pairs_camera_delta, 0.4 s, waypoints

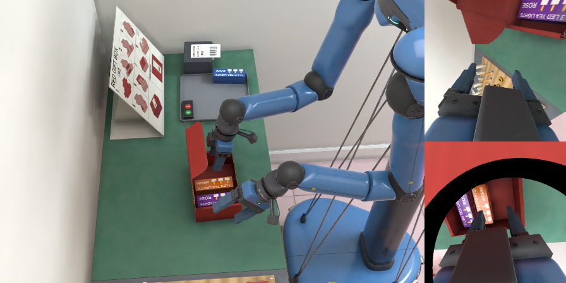R 10 58 1783, -21 65 73, -12 -76 64, 50. L 45 201 1585, -72 51 47, 68 40 61, 82. Base. Camera 1529, -3 -64 -77

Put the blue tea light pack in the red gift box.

R: position x=+24 y=-123 z=+94 rotation rx=+0.5 ry=+2.1 rz=+2.3 grip=+14 | L: position x=+0 y=+0 z=+0 rotation rx=-0.1 ry=+0.0 rz=+0.0 | base forward=+0 left=+0 turn_left=+0.0
